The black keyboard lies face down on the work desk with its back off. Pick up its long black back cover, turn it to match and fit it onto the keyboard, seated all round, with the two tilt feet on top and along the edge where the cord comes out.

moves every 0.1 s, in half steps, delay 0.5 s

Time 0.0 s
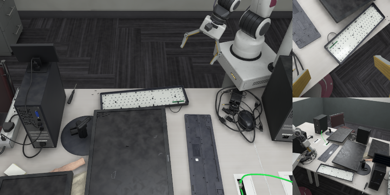C547 R561716521462591484413471540144

hold
R500504491498498499500
R501508478496496498500
R502518454494492495500
R503526428493488492500
R503536404489484490500
R506542390486482491500
R505544383485482490500
R506544379484482492500
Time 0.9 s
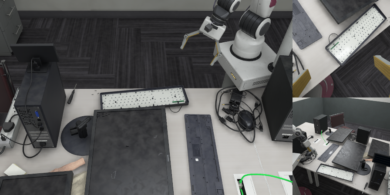C547 R561717519463591482412472539144

R505544378486484493500
R506546379486484493500
R505548381487486494500
R505550381489486495500
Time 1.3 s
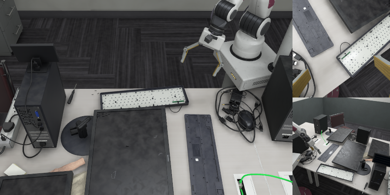C547 R561722505469592475408479534144

R505552383489486495500
R505554383490484493500
R506556385490484493500
R506558385490484493500
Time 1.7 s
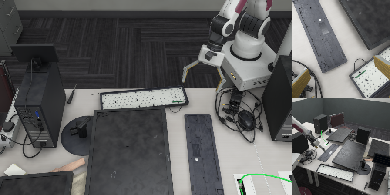C547 R562731484477591465405485526144

R504562389490484493500
R503566391490484493500
R502568397488484492500
R502568406488486492500
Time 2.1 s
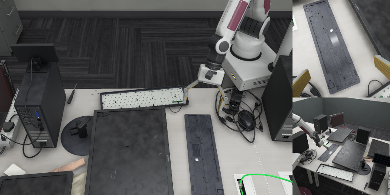C547 R564742461484589458402491517144

R502558426489488495500
R501544447491492496500
R499526469
R499512484496498498500
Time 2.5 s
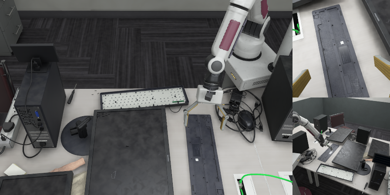C547 R565754441493588453400496508144

hold
hold
hold
R499506502
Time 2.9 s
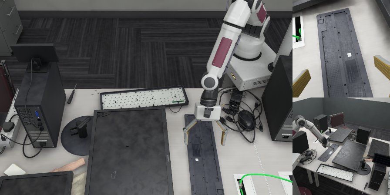C547 R565763430499586448400499501144

R499514502
R501528503
R502538501
R502546501
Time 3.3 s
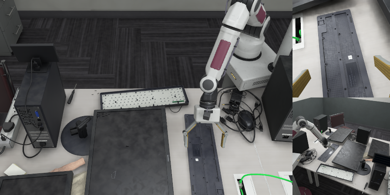C547 R565765428500585447400500500144

R501546498500502500500
R500538500
R500526500
hold
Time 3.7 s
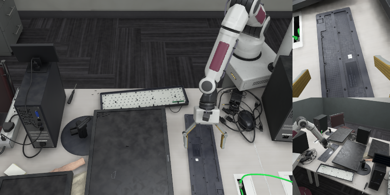C547 R565768428500585447400500501144

hold
hold
R502500501500500500480
hold
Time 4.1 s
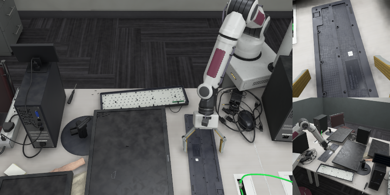C547 R566775428500585447400500501144

hold
hold
hold
hold
hold
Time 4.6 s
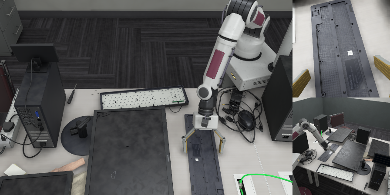C547 R565776428499585447400500501144

hold
R500486500499500502495
R498468499496500503500
R498436499494500504500
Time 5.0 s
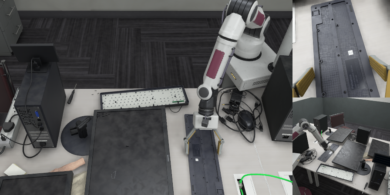C547 R566776428500585447400500501128

R496412503494504504500
R490396513494514504500
R478396527495524502500
R463414546498534499500
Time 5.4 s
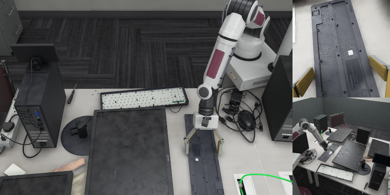C547 R566775428499585447400500501128

R448436564501540498500
R437464577504542497500
R434482584505544498500
R430496587506544496500
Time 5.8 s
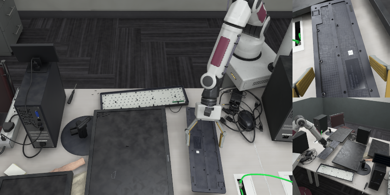C547 R564760429494582444400497506128

R433500586506544496500
R432502587506542496500
R433502586505542498500
R433502586504542500500
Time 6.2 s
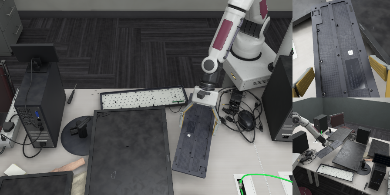C547 R557749438484582446404499527128

R433500586504544500500
R433500586502544501500
R433500586502544501500
R432502587501544503500
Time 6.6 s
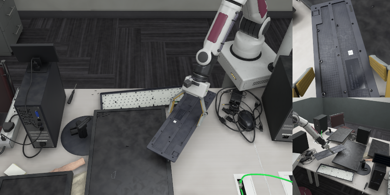C547 R543749456471585456416500554128

R432500587500544504500
R432500587500544504500
R432500587497544505500
R432500587497542505500
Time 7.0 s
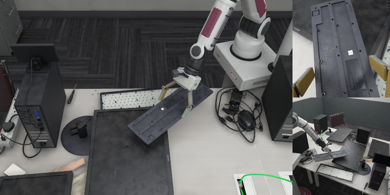C547 R532749469462586465431499572128

R433502586497542505500
R431514585498536504500
R433532581502530501500
R445560560504518497500
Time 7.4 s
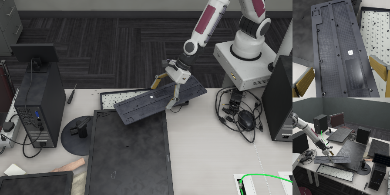C547 R518749486452585478456498590128

R464578534505510494500
R484576510505504494500
R494556499
R500530496
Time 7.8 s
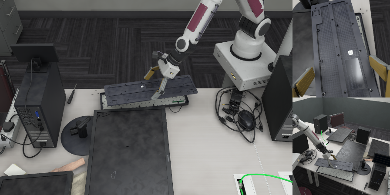C547 R508750500446583488477499597128

hold
hold
hold
R503504499
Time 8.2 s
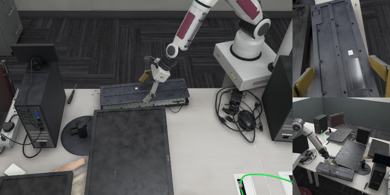C547 R500763508448585495486497599128

R503508499
R503514499
R500516500
R500516500
R500512500
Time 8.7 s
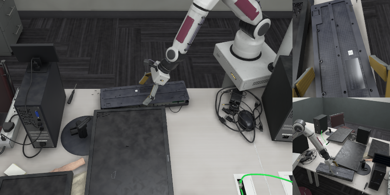C547 R500766507448585495485497599128

R501506498
R502502496
R501500494
hold
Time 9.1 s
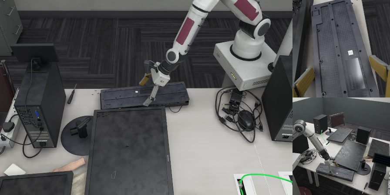C547 R500767507448585495485497599128

R497500496
R495498496
R494498495
R493498497
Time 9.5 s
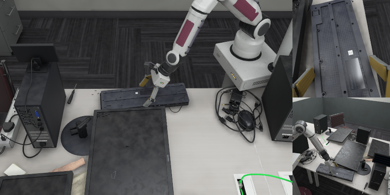C547 R500769507448585495485497599128

hold
hold
hold
R500500500498500499500
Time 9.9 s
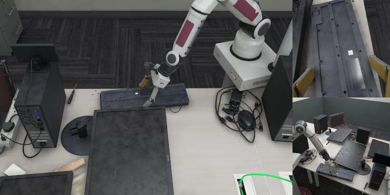C547 R500770506448585495485497599128

R500502500
R500504500496500498500
R500504500496500500500
R500506500494500499500
R502506501494500499500
